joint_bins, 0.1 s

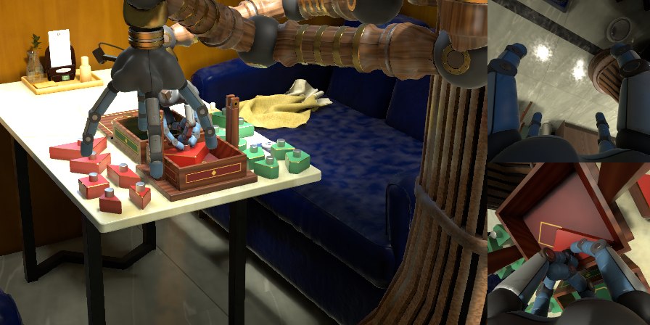R joints 87 78 -102 103 95 -87 75, 494 -508 78, -18 29 -94, 47 -81 -35, 0, tips 0 12 158, 19 0 178, 0 -25 113, -18 1 178. L joints -51 81 66 106 -88 -115 38, 652 184 358, 0 0 -100, 0 -100 0, 195, tips 0 110 179, 110 0 179, 0 -110 179, -110 0 179. Torso joints 239. Base. Camera 773 1525 895, -20 -90 -39, -98 20 2

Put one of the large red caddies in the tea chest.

128 128 128 128 128 128 128 0 128 128 128 128 128 128 128 128 128 128 128 128 128 128 128 128 128 128 128 255 128 128 128 128 128 128 128 128 128 128 128 128 128 128 128 128
